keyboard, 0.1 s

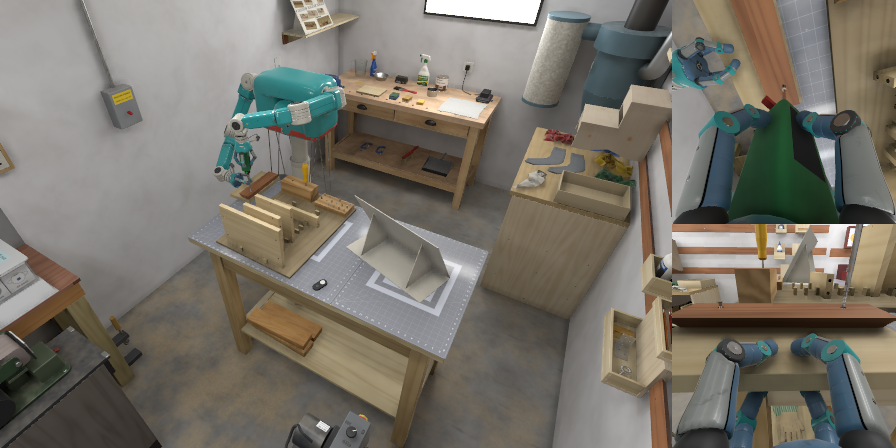R -473 1154 1749, 86 -1 -51, -36 70 -61, 22, tips 0 -17 122, 17 0 122, 0 18 123, -18 0 123. L -443 961 1641, 1 100 0, 100 -1 -3, 35, tips 0 23 123, 24 0 122, 0 -25 122, -24 0 122. Base. Camera 2123, 0 63 77, 100 0 0

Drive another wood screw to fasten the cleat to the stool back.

R> x15 L> f2 x15
